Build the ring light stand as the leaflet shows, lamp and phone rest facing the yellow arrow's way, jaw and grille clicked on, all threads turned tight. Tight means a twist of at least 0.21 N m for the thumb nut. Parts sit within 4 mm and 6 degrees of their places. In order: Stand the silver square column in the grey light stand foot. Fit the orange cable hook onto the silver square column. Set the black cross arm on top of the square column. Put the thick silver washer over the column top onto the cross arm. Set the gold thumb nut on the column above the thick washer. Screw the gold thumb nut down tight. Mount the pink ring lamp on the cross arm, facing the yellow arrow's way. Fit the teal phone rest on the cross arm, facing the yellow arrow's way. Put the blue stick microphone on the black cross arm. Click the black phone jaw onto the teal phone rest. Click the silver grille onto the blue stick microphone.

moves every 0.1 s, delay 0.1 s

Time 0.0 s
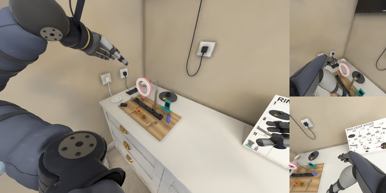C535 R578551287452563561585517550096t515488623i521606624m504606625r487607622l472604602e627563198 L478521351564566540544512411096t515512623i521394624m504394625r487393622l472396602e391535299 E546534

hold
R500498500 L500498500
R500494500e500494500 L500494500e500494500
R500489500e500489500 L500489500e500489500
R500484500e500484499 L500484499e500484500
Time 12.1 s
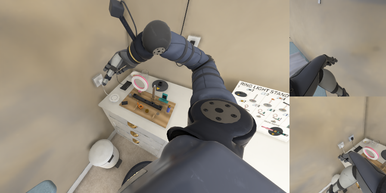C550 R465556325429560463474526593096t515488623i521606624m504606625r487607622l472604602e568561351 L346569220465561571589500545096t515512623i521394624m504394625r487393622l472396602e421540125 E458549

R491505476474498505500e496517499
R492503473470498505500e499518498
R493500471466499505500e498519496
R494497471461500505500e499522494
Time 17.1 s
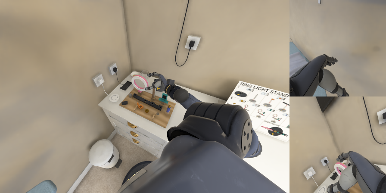C550 R508601369414543529519474595080t515498624i523591626m506596625r490540566l479539559e603606279 L346569220465561571589500545096t515512623i521394624m504394625r487393622l472396602e421540125 E458549

R502513539492508491500t500513500i500489500m500488500
R504513542491509490500t500513500i500489500m500488500
R510510541491509489500t500512500i500489500m500488500e497485543
R518507538491508490500t500510500i500495500m500489500e502478537
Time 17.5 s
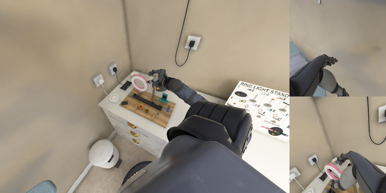C550 R510607387425558532528483595050t515515624i523579626m506581625r490540566l479539559e600606295 L346569220465561571589500545096t515512623i521394624m504394625r487393622l472396602e421540125 E458549

R526508527491508491500t500502500i500494500m500495500e505480523
R531512512490509491500t500502500m500496500e508485509
R530519496489510491500t500503499i500496499m500498499e508491497
R527525483489509490500t500499500i500499500m500499500
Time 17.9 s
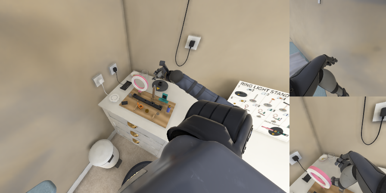C550 R523612396439572531538492592036t515521624i523572626m506572625r490540566l479539559e602597306 L346569220465561571589500545096t515512623i521394624m504394625r487393622l472396602e421540125 E458549

R520529480490508491500t500504500i500498500m500498500
R512530484492507493500t500499500i500501500m500500501
R504525492495504496500t500501500
R497517500m500501500e497503503
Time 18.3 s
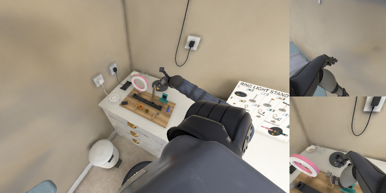C550 R531625389451583527548500588033t515523624i523571625m506571626r490540566l479539559e603598302 L346569220465561571589500545096t515512623i521394624m504394625r487393622l472396602e421540125 E458549

R495509502e498501505
hold
R500500500
hold
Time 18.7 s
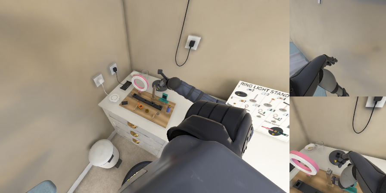C550 R529628389452583527548500588034t515522624i523571625m506572625r490540566l479539559e603599302 L346569220465561571589500545096t515512623i521394624m504394625r487393622l472396602e421540125 E458549

hold
hold
R498505501
R495509503t500506499i500498500m500497499r500500499
R492514505t500503500m500497500
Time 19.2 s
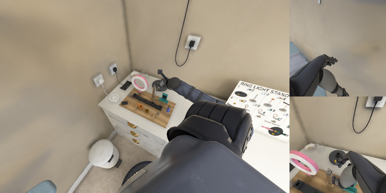C550 R529629389452583527548500588034t515522624i523571625m506572625r490540566l479539559e602599303 L346569220465561571589500545096t515512623i521394624m504394625r487393622l472396602e421540125 E458549

R490517505t500506499i500498499m500497499
R491517505t501513497i499494499m500494498r500500497l500501498
R492514504t500501500i500499500m500499500r500501500l500501500
R494510503t500506499i500496500m500496500r500501499l500501499
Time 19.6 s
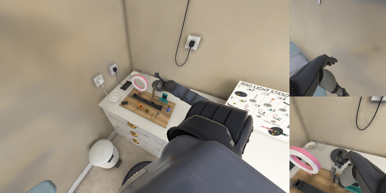C550 R525636391452583527548500588022t516530623i523568624m506567624r490540565l479539559e598603304 L346569220465561571589500545096t515512623i521394624m504394625r487393622l472396602e421540125 E458549

R495508503t499491502i501502501m500503501r500500502l500500501e496502503
R497505502t499493502m500502501
Rm500503501
Rt500498500
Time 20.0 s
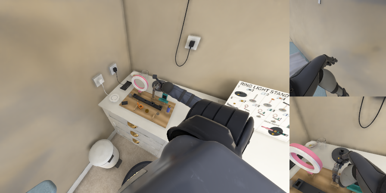C550 R523640393452583527548500588023t515529624i524567625m506567625r490540566l478540559e596604305 L346569220465561571589500545096t515512623i521394624m504394625r487393622l472396602e421540125 E458549

Rt500506500i500495500m500496500
Rt500507500m500495500
Ri500494500m500495500
Rt500506500i500494500m500495500
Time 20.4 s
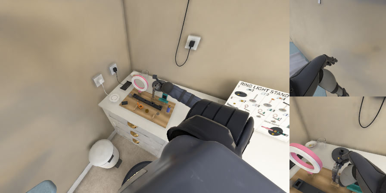C550 R523640393452583527548500588021t515529625i524565626m506565625r490540566l478539559e596604305 L346569220465561571589500545096t515512623i521394624m504394625r487393622l472396602e421540125 E458549

Rt500501500i500499500m500495500
Rt501505498i499497499m500498499
Rt502515495i499494497m500495497r500500498l501500499
Rt502523492i498490497m500492496r500500497l501500497
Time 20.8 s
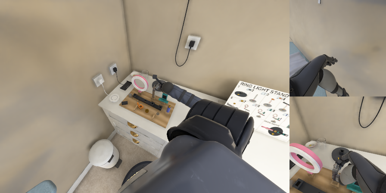C550 R523640393452583527548500588017t515530625i524563626m506562626r490540566l478539559e596604305 L346569220465561571589500545096t515512623i521394624m504394625r487393622l472396602e421540125 E458549

R500499500t503524491i498488496m500490495
R500495500r500500497l501500497
R500490500r500500497
R500482500l500500498
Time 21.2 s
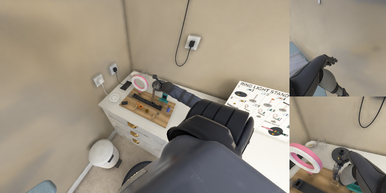C550 R523639393452583527548500588014t515533624i524562625m507562625r490540563l479539556e596604305 L346569220465561571589500545096t515512623i521394624m504394625r487393622l472396602e421540125 E458549

R500477499r500500497l500500498
R500480499
R500487500m499489495r500501497l500501498
R500493501e502495504
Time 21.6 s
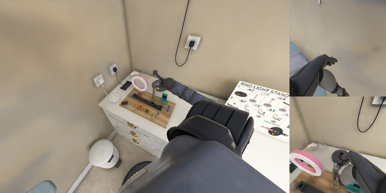C550 R523631392452583527548500588014t515533624i524562625m507562625r490540560l479539554e597602307 L346569220465561571589500545096t515512623i521394624m504394625r487393622l472396602e421540125 E458549

hold
Rr500501498l500501499
hold
R501499500
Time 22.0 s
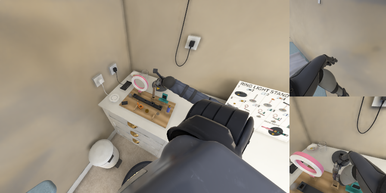C550 R523630393452583527548500588014t515533624i524562625m507562625r490541557l478541552e598600308 L346569220465561571589500545096t515512623i521394624m504394625r487393622l472396602e421540125 E458549

R502497504r499502499l500501499
R504495510
R510494522
R515494534501500500500
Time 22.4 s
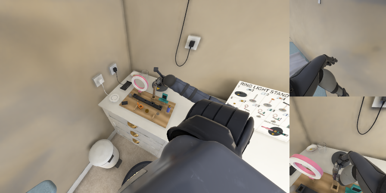C550 R525628396451583527548500588014t515533624i524562625m507562625r490543556l478542551e598600309 L346569220465561571589500545096t515512623i521394624m504394625r487393622l472396602e421540125 E458549

R519493543e499485519
R521493546e497483522
R521492546501501500500e495484522
R520493546
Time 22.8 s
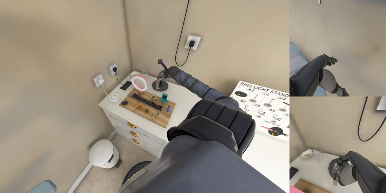C550 R533625415451583527548500588014t515533624i524562625m507562625r489543556l478542551e597594317 L346569220465561571589500545096t515512623i521394624m504394625r487393622l472396602e421540125 E458549

R520493546
R520494544501501500500
R516500535
R511507525
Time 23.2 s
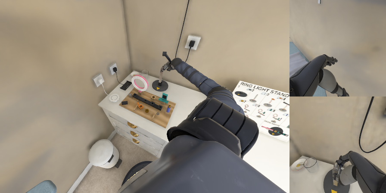C550 R542623435452583528549499587014t515533624i524562625m507562625r489543556l478542551e592588327 L346569220465561571589500545096t515512623i521394624m504394625r487393622l472396602e421540125 E458549

R505512513
R501513503
R500508499
R500502499
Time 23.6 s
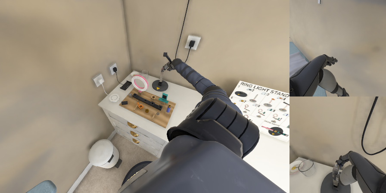C550 R544628440452583529549499587014t515533624i524562625m507562625r489543556l478542551e588590330 L346569220465561571589500545096t515512623i521394624m504394625r487393622l472396602e421540125 E458549

hold
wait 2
R500501499
R499503499
R499504498501499501500
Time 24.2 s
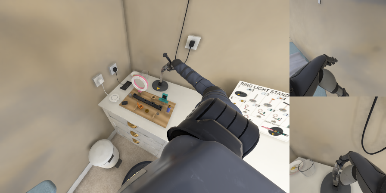C550 R544628440452583529549499587014t515533624i524562625m507562625r489543556l478542551e588590330 L346569220465561571589500545096t515512623i521394624m504394625r487393622l472396602e421540125 E458549

R499504498
R500505499
R500505500
R500505500
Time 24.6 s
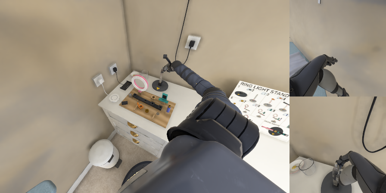C550 R543631439451582529549498587014t515533624i524562625m507562625r489543556l478542551e588591329 L346569220465561571589500545096t515512623i521394624m504394625r487393622l472396602e421540125 E458549

R500505500
R500505500
R500505500
R500505499
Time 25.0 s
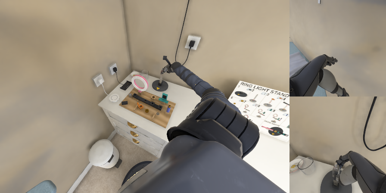C550 R543633439451582529549498587014t515533624i524562625m507562625r489543556l478542551e587593329 L346569220465561571589500545096t515512623i521394624m504394625r487393622l472396602e421540125 E458549

R500505499
R500506500
R500506500
R500505500
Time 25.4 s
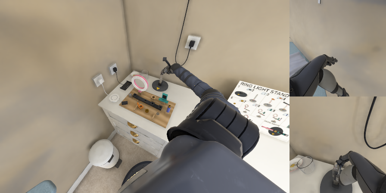C550 R543636439451582529549498587014t515533624i524562625m507562625r489543556l478542551e586594329 L346569220465561571589500545096t515512623i521394624m504394625r487393622l472396602e421540125 E458549

R500504500
R500504500
R500504500
hold
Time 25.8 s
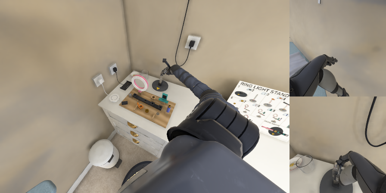C550 R543638439451582529549498587014t515533624i524562625m507562625r489543556l478542551e585595329 L346569220465561571589500545096t515512623i521394624m504394625r487393622l472396602e421540125 E458549

hold
Rt502518494i499491497m499491496
Rt501507498i500496499m499497499
Rt500499500i500501500m500501500
Rt500498500i500502500m500502500
Rt500497500i499503500m501503500
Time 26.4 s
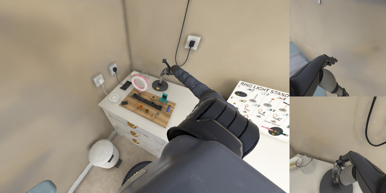C550 R543638439451582529549498587017t515531624i524563626m506563625r489543556l478542551e585595329 L346569220465561571589500545096t515512623i521394624m504394625r487393622l472396602e421540125 E458549

Rt500497500i500504500m500504500
Rt500494500i500505500m500505500r500499502l500499501
Ri500504500r500498506l501497503
Rr500499504l501498506
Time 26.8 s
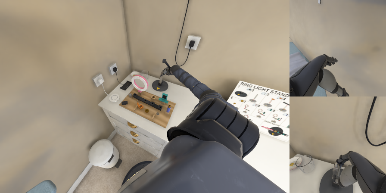C550 R543639439451582529549498587027t515526624i524568626m507568625r490542557l478542551e585595329 L346569220465561571589500545096t515512623i521394624m504394625r487393622l472396602e421540125 E458549

Rr501497504l501499504
Rr501498504l500500502
R502495499l500500502
R504489497r500500502e509490500
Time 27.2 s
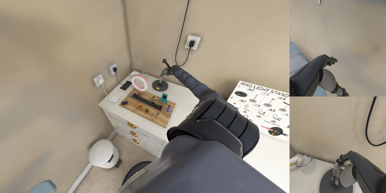C550 R543638439451582529549498587031t515524624i524570626m507569625r491539563l478540556e585595329 L346569220465561571589500545096t515512623i521394624m504394625r487393622l472396602e421540125 E458549

R509483493499498499500r500500502
R514480489499497499500r500501501l500500502
R513486488499496499500r500501501
R509495490499496499500r499501501l501499502
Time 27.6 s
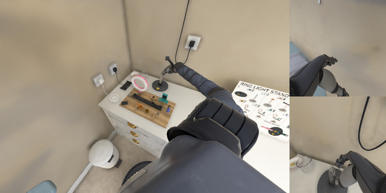C550 R548631436451583527546498589031t515524624i524570626m507569625r491540565l478540559e592589327 L346569220465561571589500545096t515512623i521394624m504394625r487393622l472396602e421540125 E458549

R505499494500497499500
hold
hold
hold
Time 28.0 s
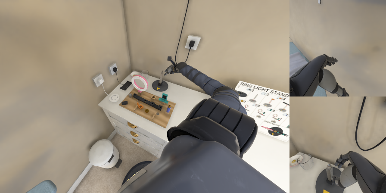C550 R550631433451584525543498590031t515524624i524570626m507570625r490540566l479539560e596586325 L346569220465561571589500545096t515512623i521394624m504394625r487393622l472396602e421540125 E458549

R500500500
Rt501497501i500505501m499497499
Rt500487502i498516502m498485488
Rt500474501i494527500m499475469
Rt500470498i494528497m500479459
Rt501477496i494519496m501492468
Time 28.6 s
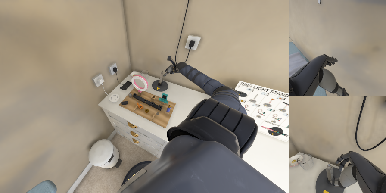C550 R550631433451584525543498590044t515511626i521586628m505553610r490540566l479539560e596586325 L346569220465561571589500545096t515512623i521394624m504394625r487393622l472396602e421540125 E458549

Rt500488497m501499481
Ri498503499
Rm500499496
hold
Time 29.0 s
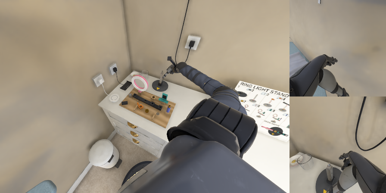C550 R550631433451584525543498590071t515488623i515605624m506544576r490540566l479539560e596586325 L346569220465561571589500545096t515512623i521394624m504394625r487393622l472396602e421540125 E458549

Rm500500499
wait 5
R500499494500498500500t501509502i500490502
R499499487499495499500t501510502i500489502
R499499474499491497500t500508501i500491501
